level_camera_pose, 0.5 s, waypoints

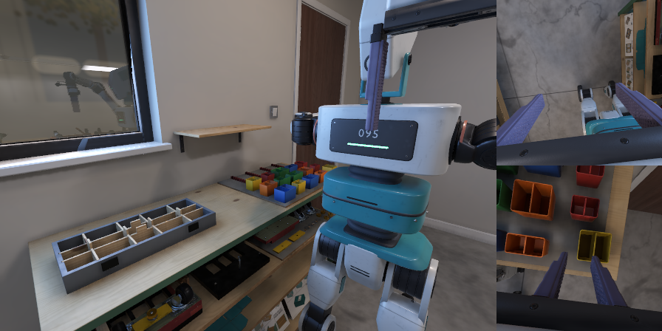R 493 326 1310, -18 97 18, 70 0 71, 42. L 235 30 299, 0 100 0, -73 0 69, 128. Base. Camera 443, 0 26 97, 100 2 0
R623581578482597518570500571042 L559507325500600500427500569128 B500500500

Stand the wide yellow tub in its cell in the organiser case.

L559508325 B477500488
